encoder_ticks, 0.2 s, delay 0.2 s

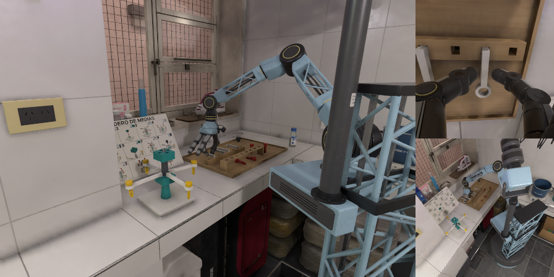R joints 15 53 54 95 -42 59 -64, 702 264 61, -9 6 -99, -44 89 9, 20, tips 0 -23 175, 30 124 157, 0 20 178, -30 124 157. Torso joints 501. Base. Camera -502 727 503, 90 -34 -27, -35 -94 1
2218,2655,2663,3130,1565,2714,1317,20,0,-23,175,30,124,157,0,20,178,-30,124,157,501,0,0,2048

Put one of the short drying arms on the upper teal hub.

2218,2663,2664,3133,1553,2708,1323,6,0,-16,175,30,124,157,0,12,178,-30,125,157,501,0,0,2048
